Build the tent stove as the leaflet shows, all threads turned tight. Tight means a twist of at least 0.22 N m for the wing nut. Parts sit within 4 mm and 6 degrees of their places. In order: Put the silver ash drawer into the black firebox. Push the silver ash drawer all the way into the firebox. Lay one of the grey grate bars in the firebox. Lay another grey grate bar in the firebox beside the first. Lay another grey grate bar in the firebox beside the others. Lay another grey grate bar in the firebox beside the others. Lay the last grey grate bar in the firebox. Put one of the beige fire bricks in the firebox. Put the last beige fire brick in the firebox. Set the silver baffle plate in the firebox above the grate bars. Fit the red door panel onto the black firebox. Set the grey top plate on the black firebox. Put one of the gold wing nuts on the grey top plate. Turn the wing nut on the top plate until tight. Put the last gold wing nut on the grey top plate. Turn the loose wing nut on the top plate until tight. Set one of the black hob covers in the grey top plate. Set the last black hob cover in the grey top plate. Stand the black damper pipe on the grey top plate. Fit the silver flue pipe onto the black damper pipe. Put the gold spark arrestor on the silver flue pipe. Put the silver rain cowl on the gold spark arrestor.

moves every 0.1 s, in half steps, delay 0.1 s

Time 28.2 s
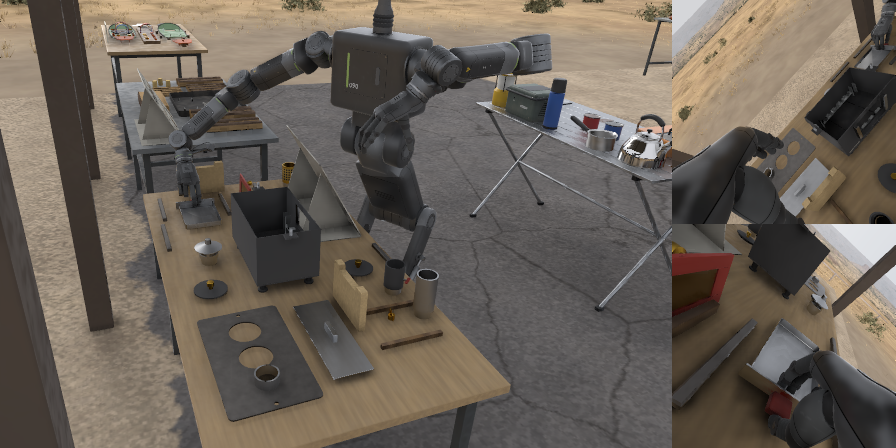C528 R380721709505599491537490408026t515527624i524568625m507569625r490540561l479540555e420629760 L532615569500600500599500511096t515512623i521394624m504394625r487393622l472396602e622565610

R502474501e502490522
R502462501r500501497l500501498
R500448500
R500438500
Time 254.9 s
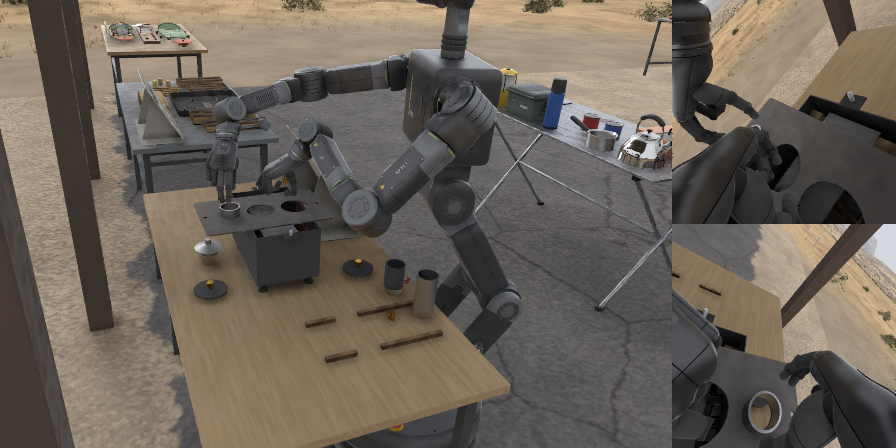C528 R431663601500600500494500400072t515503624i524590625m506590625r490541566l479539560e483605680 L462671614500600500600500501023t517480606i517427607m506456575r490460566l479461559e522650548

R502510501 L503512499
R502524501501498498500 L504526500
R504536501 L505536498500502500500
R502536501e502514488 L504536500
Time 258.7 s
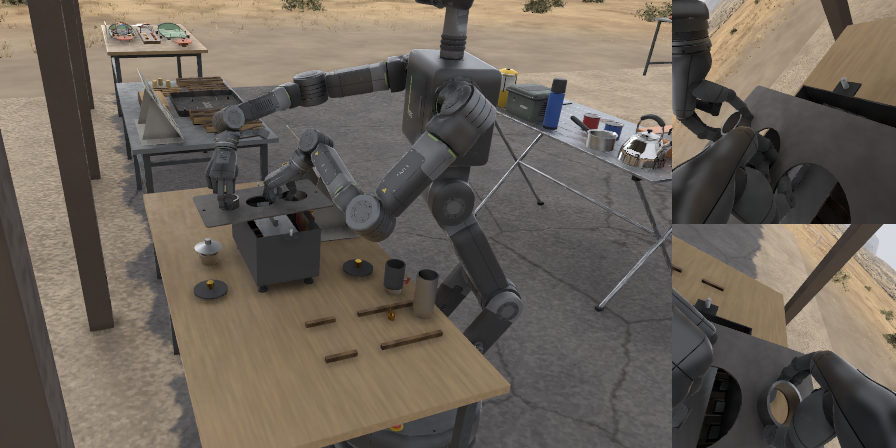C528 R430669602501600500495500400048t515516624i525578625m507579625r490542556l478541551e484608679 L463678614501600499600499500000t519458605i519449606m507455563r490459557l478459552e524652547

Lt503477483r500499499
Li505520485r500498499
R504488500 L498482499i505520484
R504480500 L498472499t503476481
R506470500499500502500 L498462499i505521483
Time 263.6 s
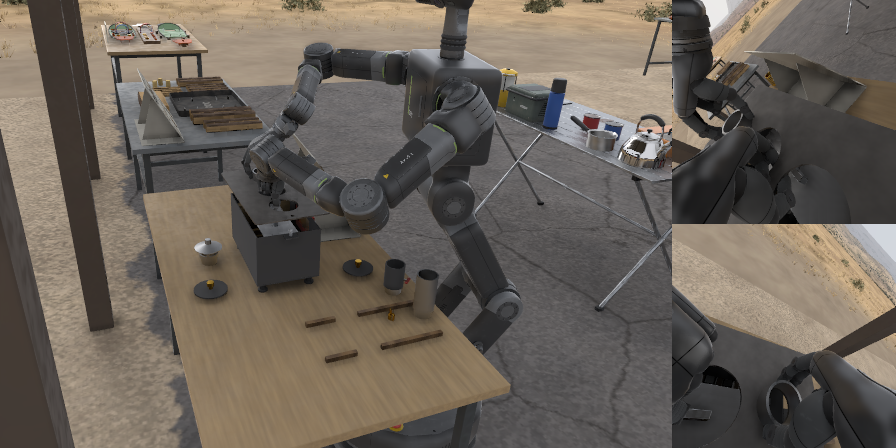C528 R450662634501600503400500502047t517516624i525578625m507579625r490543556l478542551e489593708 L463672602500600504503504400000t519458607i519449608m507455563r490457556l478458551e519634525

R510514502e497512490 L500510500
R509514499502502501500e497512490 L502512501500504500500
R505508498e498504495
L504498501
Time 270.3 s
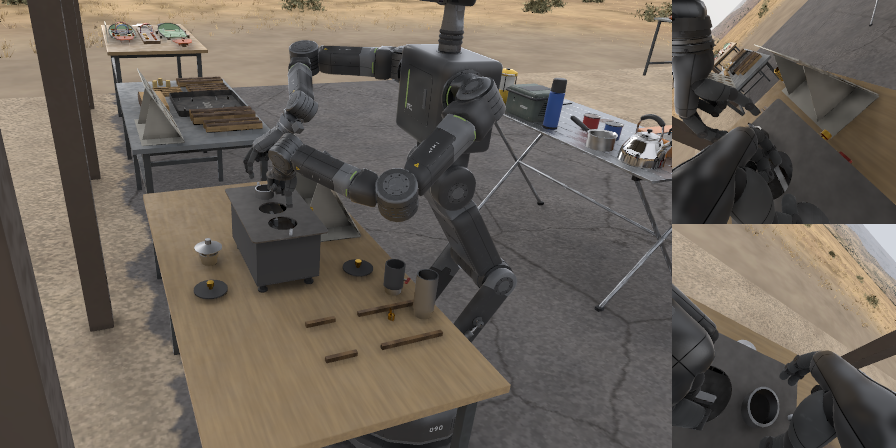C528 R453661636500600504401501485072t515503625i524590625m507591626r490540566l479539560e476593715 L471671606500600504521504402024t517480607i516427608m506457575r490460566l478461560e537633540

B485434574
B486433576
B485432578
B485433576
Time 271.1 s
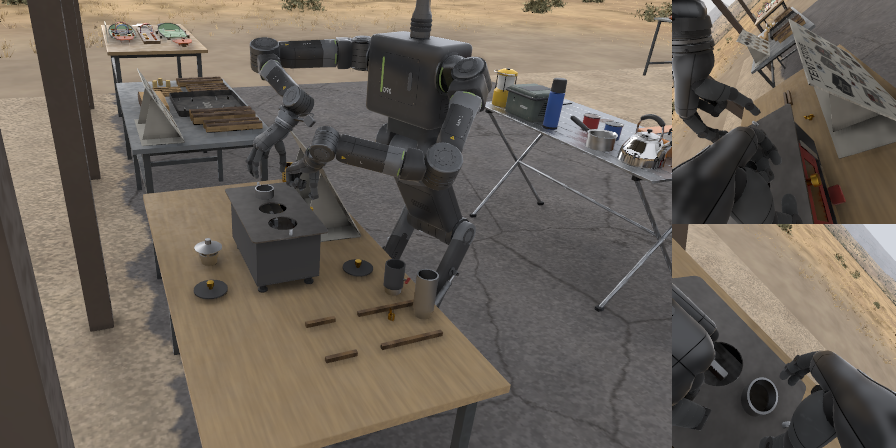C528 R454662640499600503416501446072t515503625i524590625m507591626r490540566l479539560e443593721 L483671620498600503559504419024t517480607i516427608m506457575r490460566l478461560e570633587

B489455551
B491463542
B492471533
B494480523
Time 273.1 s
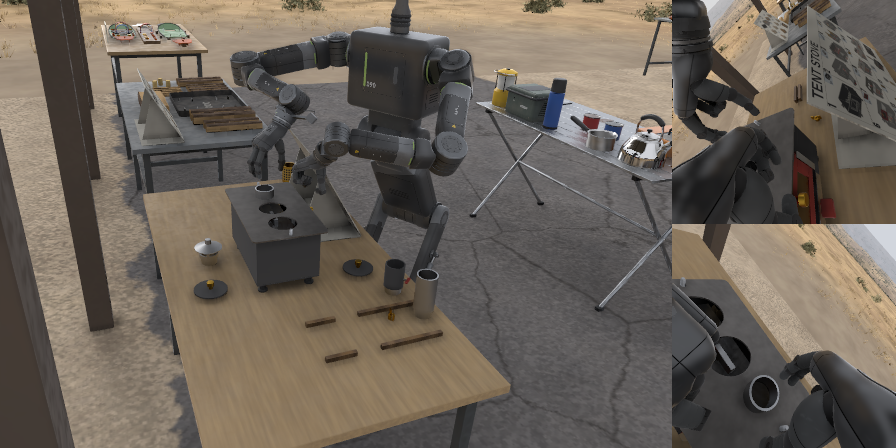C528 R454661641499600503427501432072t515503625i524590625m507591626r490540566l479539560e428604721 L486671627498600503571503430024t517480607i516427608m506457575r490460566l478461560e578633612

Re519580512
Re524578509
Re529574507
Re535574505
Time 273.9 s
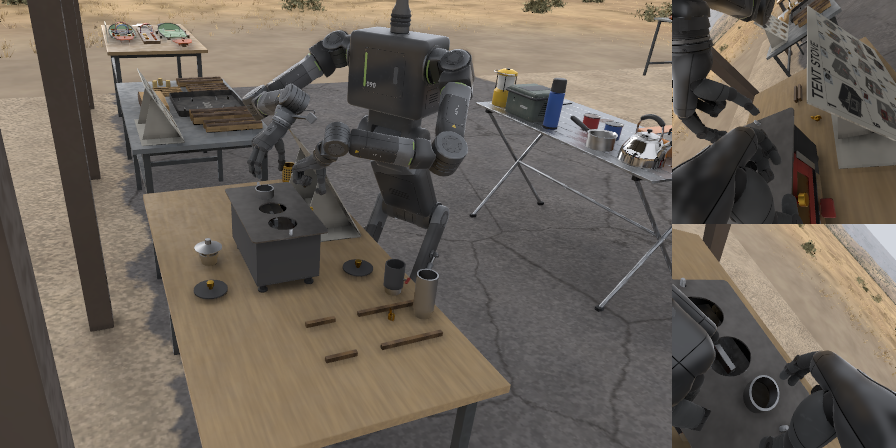C528 R454662641499600503427501432072t515503625i524590625m507591626r490540566l479539560e438633725 L486671627498600503571503430024t517480607i516427608m506457575r490460566l478461560e578633612

hold
hold
R502488529500486500500t500502500i500498500m500498500 L530484479500488500500
R500480556500472500500t500507500i500492500m500492500 L558470456500476500500
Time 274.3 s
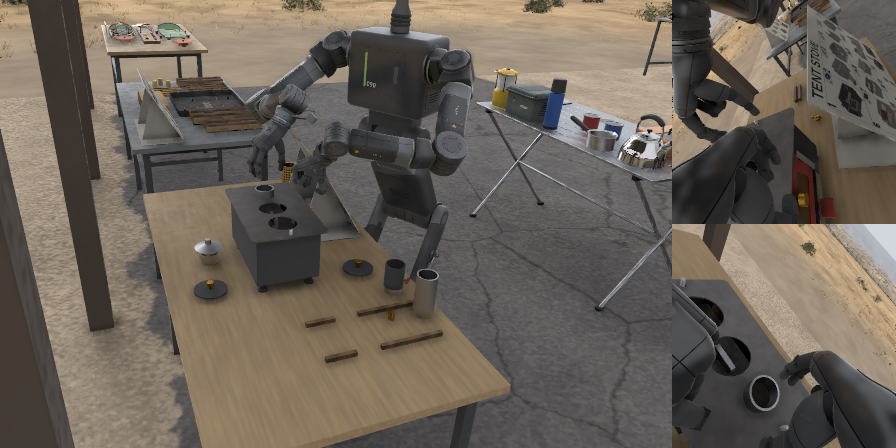C528 R454662641499600503427501432072t515503625i524590625m507590626r490540566l479539560e441637725 L486671626498600503572503430024t517480607i516427608m506457575r490460566l478461560e578633612

R486488576500462500500t500511500i500488500m500488500 L580460437498468499500
R470506578498460499500t500511500i500488500m500488500 L585458436498466499500
R450530579499460497500t500510500i500495500m500494500 L586456435501466498500
R441548576499460497500t500502500i500495500m500494500 L584458434501466498500
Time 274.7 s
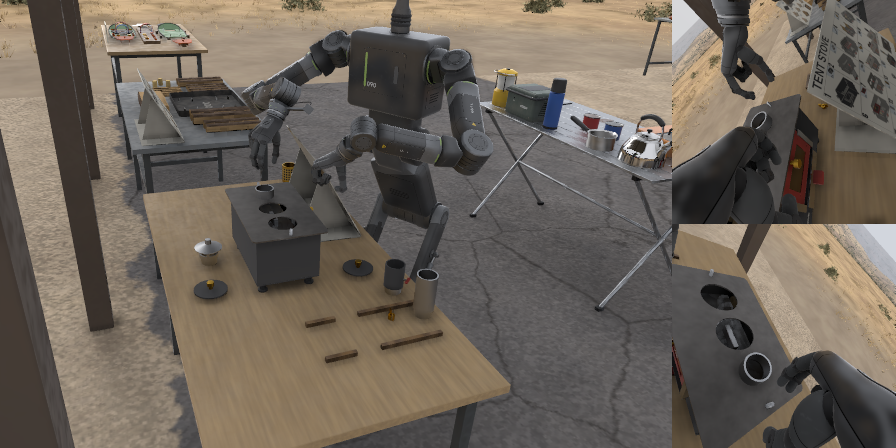C528 R450661655498600502446501416048t515515625i524577625m507577626r490540566l479539560e435634742 L501664615498600501585502447024t517480607i516427608m506457575r490460566l478461560e593630609

R438564570501458498500t500503500 L584458432501466498500
R440572565500458500500t500503499m500497499 L584458432499466497500
R446576561498458499500t501516497i499492499m499492498r500501498l500500498 L587456431499464497500
R457578554498460499500t500502500i500498500m500499500r500501500l500501500 L586456435500466500500
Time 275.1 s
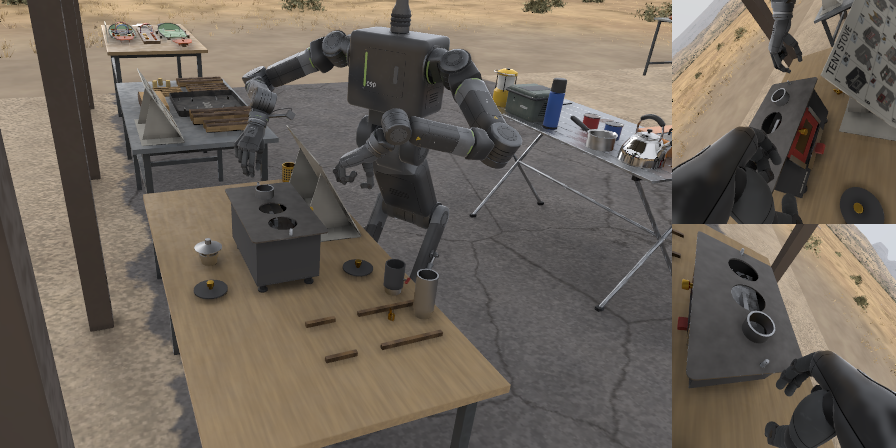C528 R438674668498600502471501404038t515520624i524573625m507573625r490540566l479539559e432626766 L517656602499600501595502468024t517480607i516427608m506457575r490460566l478461560e611624608

R470582549499458497500i500501500m500502501r500500501l500500501 L586456433500466500500
R486580542499458497500l500500501 L584458432501466498500
R500576534498458499500m500502500 L584458432499466497500e567452515
R516572530498458499500i500501500 L584458432499466497500e563448516
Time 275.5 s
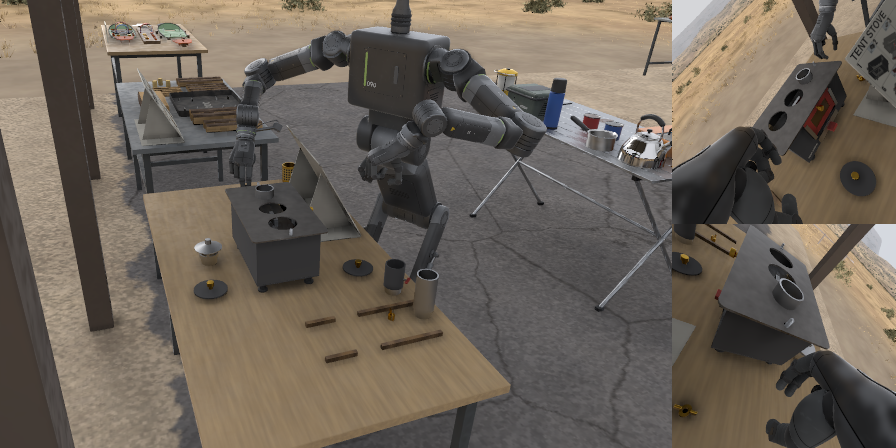C528 R433689677499600501499501400036t515521624i523573625m506573626r490540566l479539560e433621775 L534648588499600501600501491024t517480607i516427608m506457575r490460566l478461560e627617611

R534566524500458500500t500499500 L578460438499468497500
R550562520500458500500 L568466447500472500500
R567556515500458500500 L543478465500482500500
R579552511498458499500
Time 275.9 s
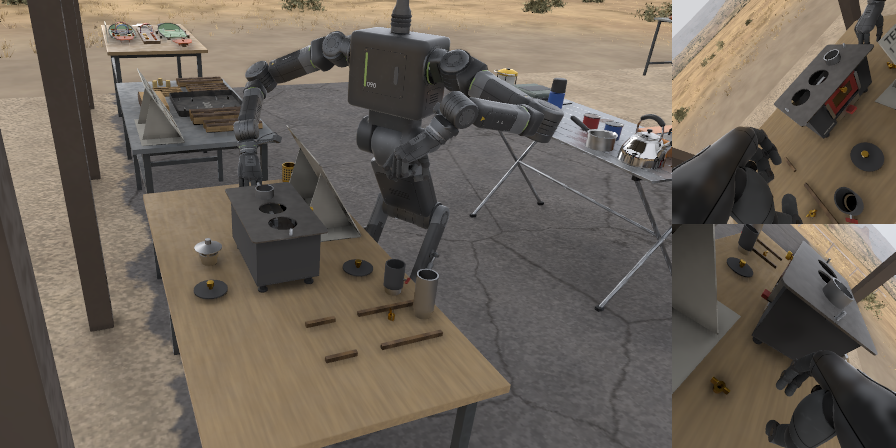C528 R440703681499600500526501404038t515521624i524573625m506573625r490540566l479539560e434624775 L548641577499600500599501511024t517480607i516427608m506457575r490460566l478461560e638608614

R583540507498462499500
R580532503501468498500
R551518501500480500500
R523506502500492500500
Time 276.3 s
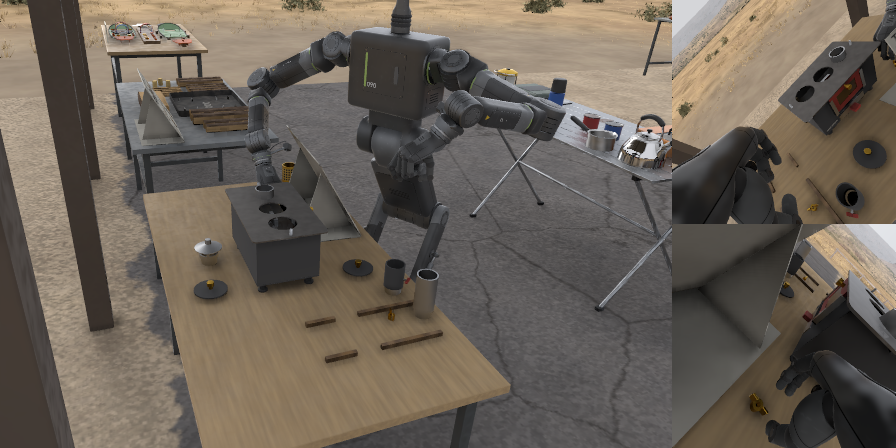C528 R455710682500600500548500413038t515520624i524573625m506573625r490540566l479539560e436629773 L549640576500600500599500513024t517480607i516427608m506457575r490460566l478461560e639607615

hold
R499498502
hold
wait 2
R499500497
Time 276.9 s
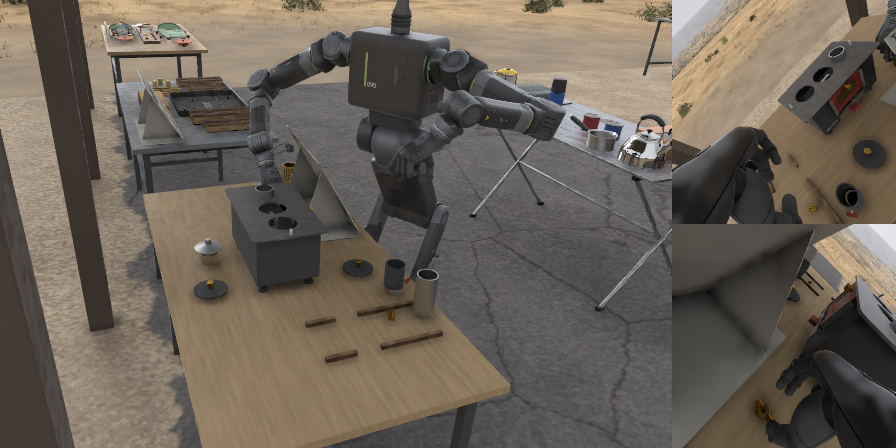C528 R456711683500600500550500413038t515520624i524573625m506573625r490540566l479539560e436630772 L549640576500600500599500513024t517480607i516427608m506457575r490460566l478461560e639607615

L497500501
R498500499
hold
hold
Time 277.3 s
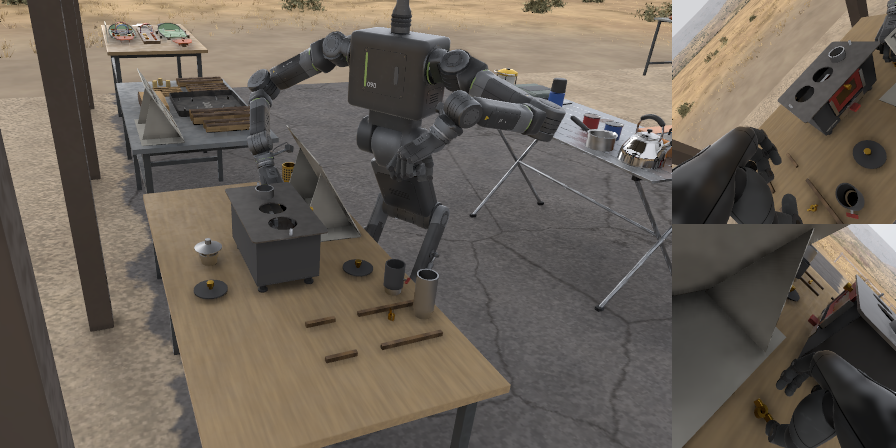C528 R456711682500600500550500413038t515520624i524573625m506573625r490540566l479539560e436631772 L549641576500600500599500513024t517480607i516427608m506457575r490460566l478461560e639607615

hold
R501514503
R503530503
R503544503e506516490
R501544503
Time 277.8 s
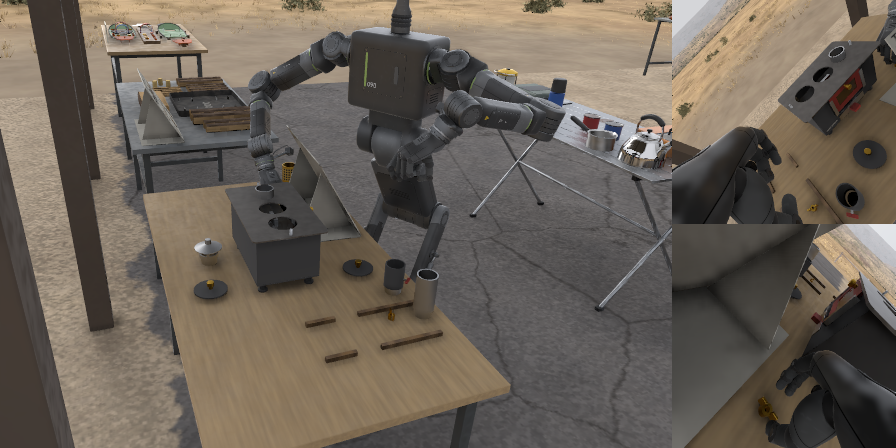C528 R456715683500600500550500413038t515520624i524573625m506573625r490540566l479539560e437632772 L549641576500600500599500513024t517480607i516427608m506457575r490460566l478461560e639607615

R499540502
R499530502
R499518502
hold
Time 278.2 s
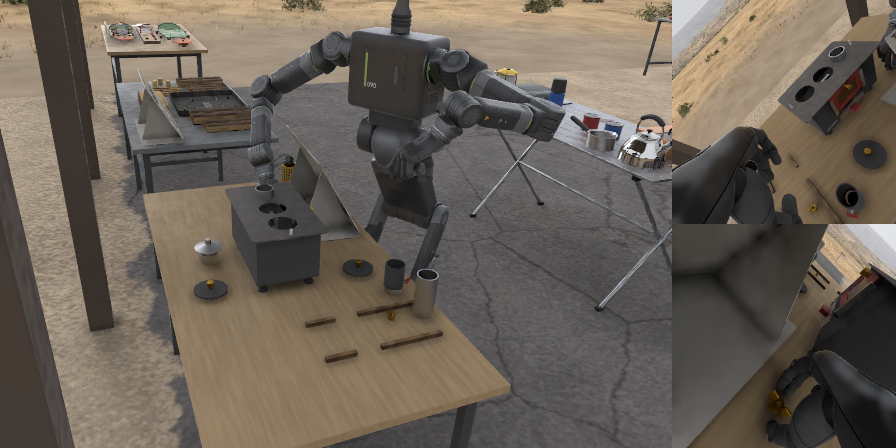C528 R456722683500600500550500413038t515520624i524573625m506573625r490540566l479539560e438635769 L549641576500600500599500513024t517480607i516427608m506457575r490460566l478461560e639607615

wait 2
Rt500503500i500498500m500497500
Rt500505500i500495500m500495500
Rm500495500
Rt500505500i500495500m500495500
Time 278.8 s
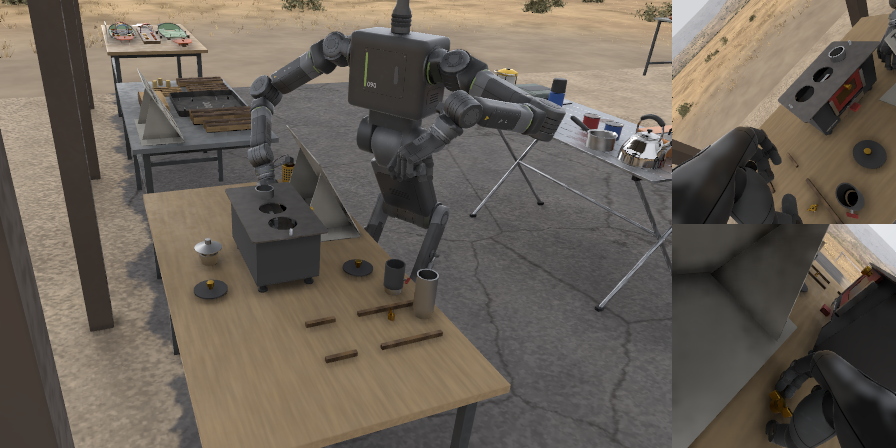C528 R456722683500600500550500413033t515521625i524570625m506569625r490540566l479539560e439635769 L549641576500600500599500513024t517480607i516427608m506457575r490460566l478461560e639607615

Rt500505500i500495500m500495500
Rt500505500i500495500m500495500
Rt500506500i500495500m500495500
Rt500507500i500495500m500495500
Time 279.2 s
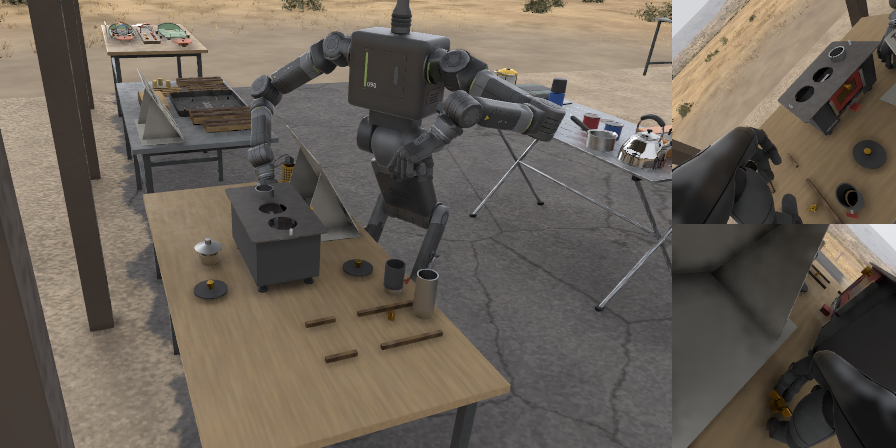C528 R456722683500600500550500413024t515524625i524564625m506563625r490540566l479539560e439635769 L549641576500600500599500513024t517480607i516427608m506457575r490460566l478461560e639607615

Rt500507499i500495500m500495500
Rt500508499i500495500m500495500
Rt500507499i500495500m500495500
R502502501t500506500i500494500m500495500
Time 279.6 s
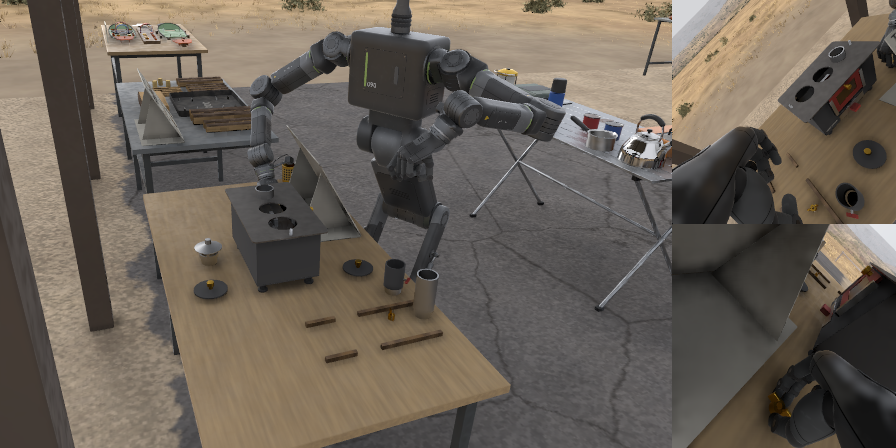C528 R456722683500600500550500413013t515530625i524558626m506557625r490540566l479539560e439635769 L549641576500600500599500513024t517480607i516427608m506457575r490460566l478461560e639607615

Rt500502500i500498500m500499500
Rt501509497i499497498m500497498r500500499l500500499
Rt501515495i498494497m499495496r500500497l501500497
Rt502520493i498492496m499492495
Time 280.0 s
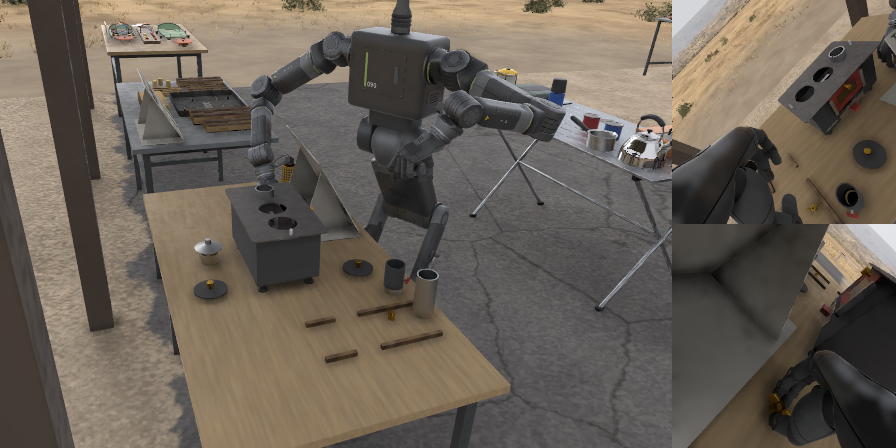C528 R456722683500600500550500413010t515531625i524557626m506555625r490540566l478539559e439635769 L549641576500600500599500513024t517480607i516427608m506457575r490460566l478461560e639607615

Rt502518494m499493496r500500497l501501497
R499496502i498491497m500493497r500500497
R499488502r500500497l500500498
R499474502i498490497r500500497l500500498
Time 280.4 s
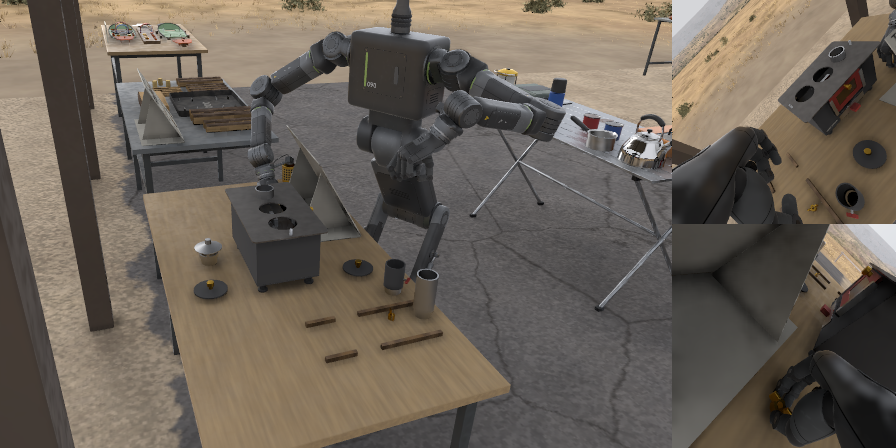C528 R457722683500600500550500413009t515533624i523557626m506555625r490540562l479540555e439635769 L549641576500600500599500513024t517480607i516427608m506457575r490460566l478461560e639607615

R496458500
R485440501m499492496r500501497l500501498
R468424498500504500500
R451412498498506499500
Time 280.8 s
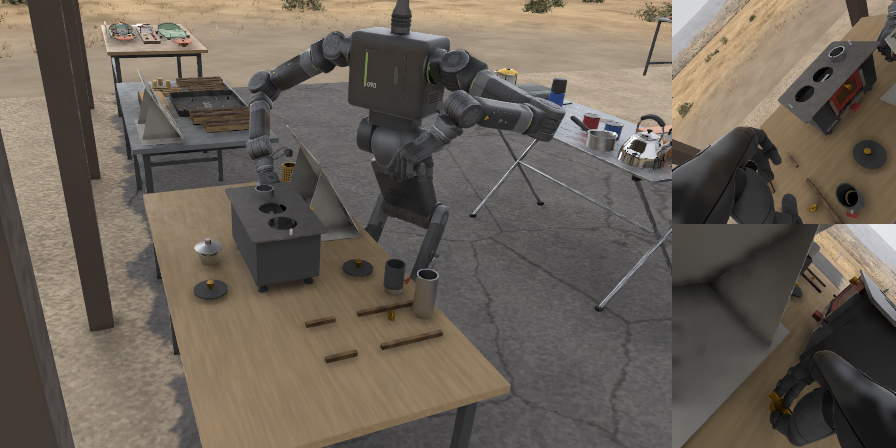C528 R455713683500600500550500413008t515533624i523557626m506555625r491541558l479540553e437632771 L549641576500600500599500513024t517480607i516427608m506457575r490460566l478461560e639607615

R438404500500510500500r499501498l500501498
R432398499500512500500
R434394500501516498500
R440392500501518498500m500493497r500502499
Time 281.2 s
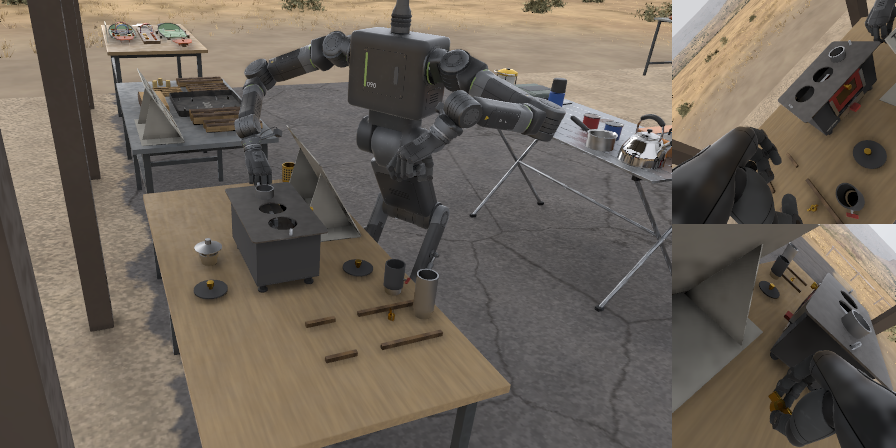C528 R443695682500600500543500410008t515533624i523557626m505555625r490542556l478542551e433622775 L549641576500600500599500513024t517480607i516427608m506457575r490460566l478461560e639607615

R444390500500522500500
R449388498500522500500
R451386498500524500500
R450386496500522500500
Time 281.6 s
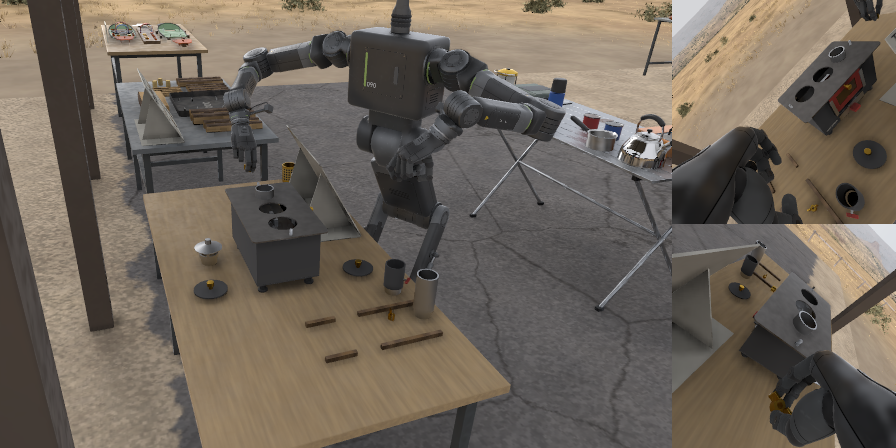C528 R432674682500600500530500405008t515533624i523557626m506555625r490543556l478542551e431612780 L549641576500600500599500513024t517480607i516427608m506457575r490460566l478461560e639607615

R446388494500520500500
R441392492500516500500e491470495
R438398493500514500500
R443410493500510500500
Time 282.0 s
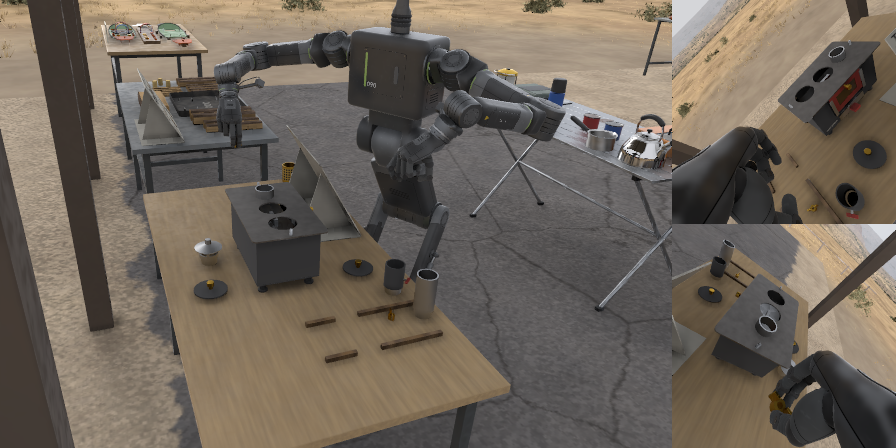C528 R422652681500600500518500402008t515533624i523557626m506555625r490543555l478542551e430605780 L549641576500600500599500513024t517480607i516427608m506457575r490460566l478461560e639607615

R455428493500508500500
R474458496
R489482500
hold
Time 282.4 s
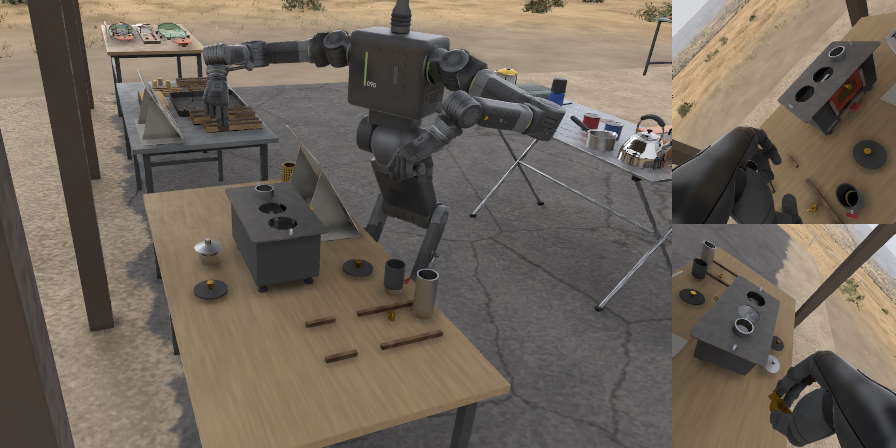C528 R414641680500600500513500401008t515533624i523557626m506555625r490543556l478542551e428603777 L549641576500600500599500513024t517480607i516427608m506457575r490460566l478461560e639607615

hold
R502500501
hold
Rt501516495i498489496
R502500501
R504500501
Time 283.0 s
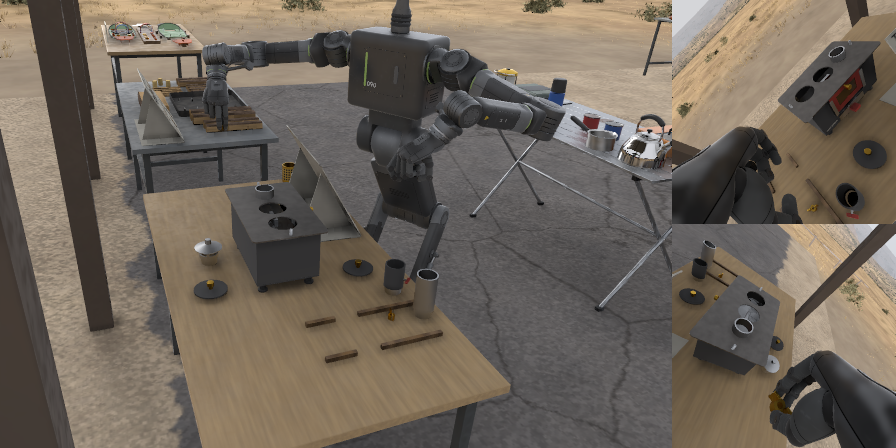C528 R414640680500600500513500401008t515533624i523557626m506555625r490543555l478542551e428603777 L549641576500600500599500513024t517480607i516427608m506457575r490460566l478461560e639607615

hold
hold
hold
B500501500
B503506500
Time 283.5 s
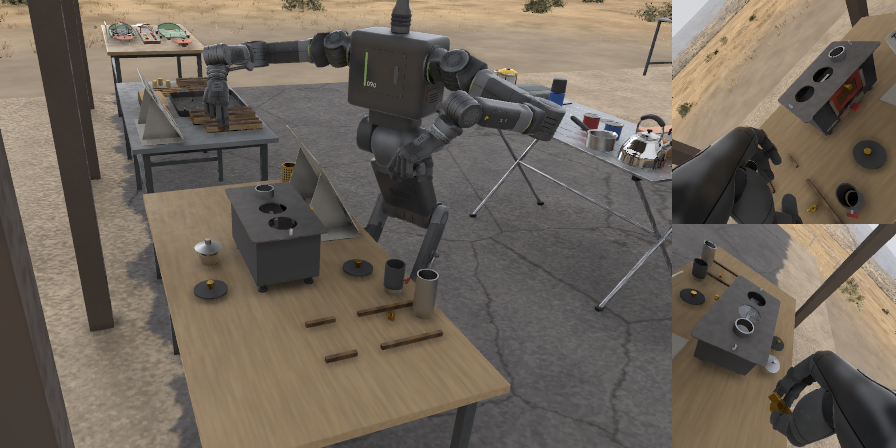C528 R414641680500600500513500401008t514532624i523557626m506555625r490543555l478542551e428603777 L549641576500600500599500513024t517480607i516427608m506457575r490460566l478461560e639607615

L502498501 B509516499
B516528499
B522539499
B526547499
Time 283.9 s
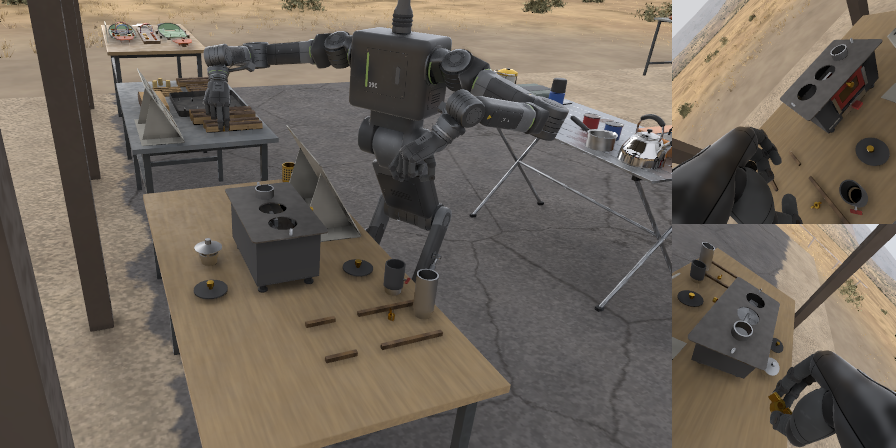C528 R416641676500600499513499401008t514532624i523556626m506555625r490543555l478542551e431603771 L551640572500600499599500512024t517480607i516427608m506457575r490460566l478461560e641607609

B530555498
B531558498
B532559498
B530556499
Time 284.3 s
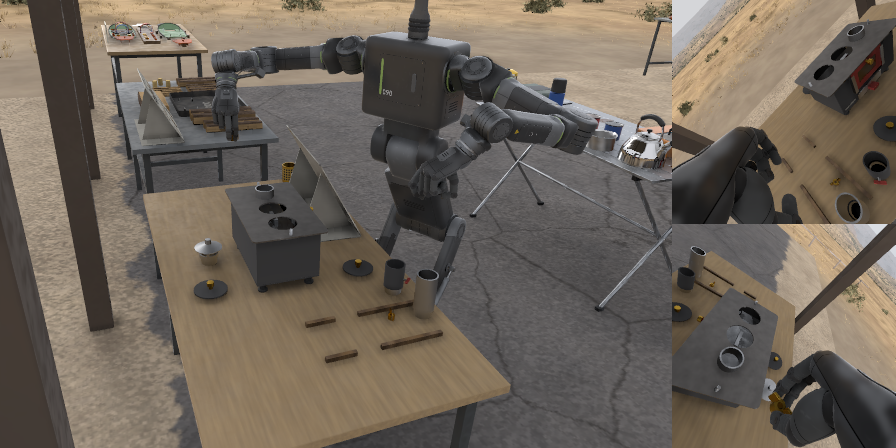C528 R427641652500600500513500401008t514532624i523556626m506555625r490543555l478542551e441603749 L561641547500600500599500512024t517480607i516427608m506457575r490460566l478461560e651607586

B529553499
B525545499
B520536498
B515527499
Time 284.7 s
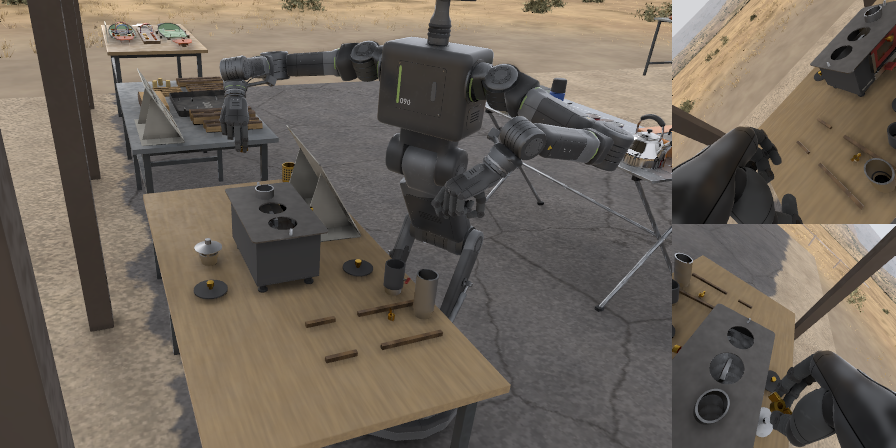C528 R437641629499600500512500401008t514532624i523556626m506555625r490543555l478542551e451603727 L570641524499600501599501512024t517480607i516427608m506457575r490460566l478461560e660607563

B508515499
hold
hold
hold
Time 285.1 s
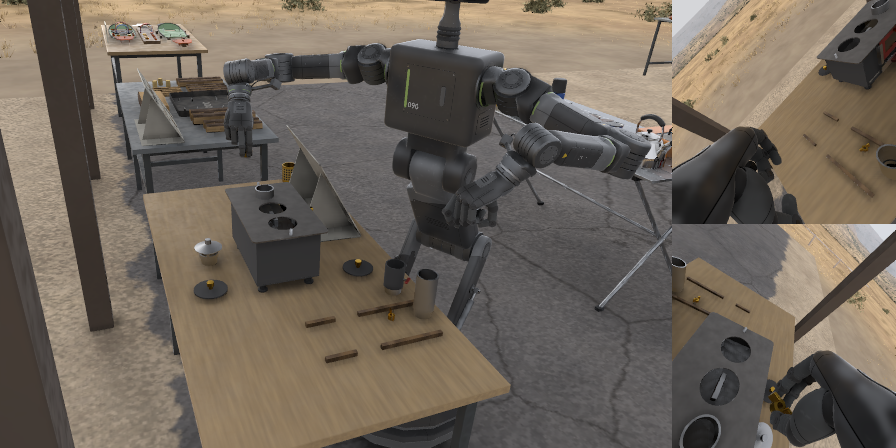C528 R440641621500600500512500401008t514532624i523556626m506555625r490543556l478542551e455603720 L573641516499600501599500511024t517480607i516427608m506457575r490460566l478461560e663606555

hold
R503498493
hold
hold
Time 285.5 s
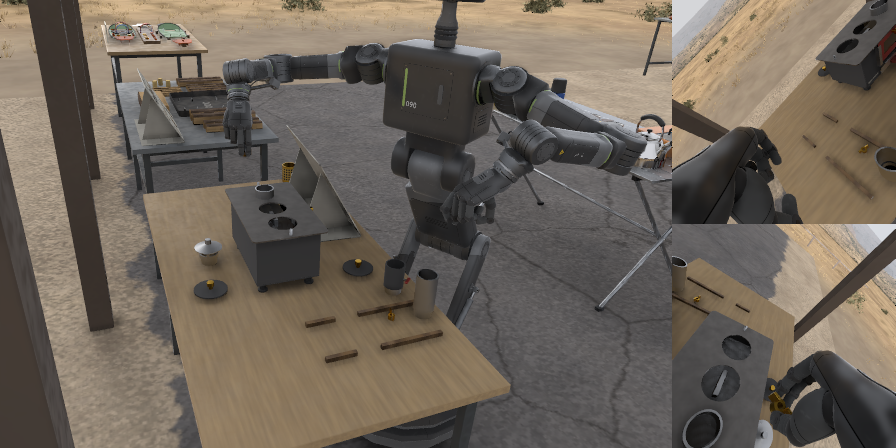C528 R439641623500600499512499401008t514532624i523556626m506555625r490543555l478542551e455603720 L573640518500600500599500511024t517480607i516427608m506457575r490460566l478461560e663607555

hold
hold
R512508485500486500500
R525516469500474500500
